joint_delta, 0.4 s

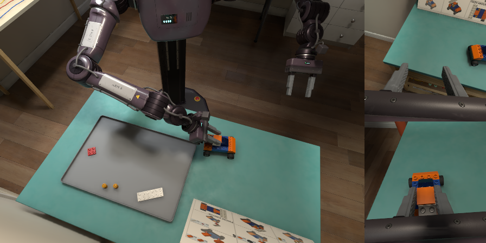R joints 63 31 -77 88 -39 -1 -119, 562 73 92, 25 74 -62, 95 -31 0, 31. L joints 105 107 -105 122 -41 0 -95, 493 394 201, 73 -24 -64, -31 -95 1, 60. Torso joints 681. Base. Camera 883 -130 807, -50 10 -86, 20 98 0

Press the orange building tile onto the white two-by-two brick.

R498493491486498497494489 L500496499496501500501500 B500500500
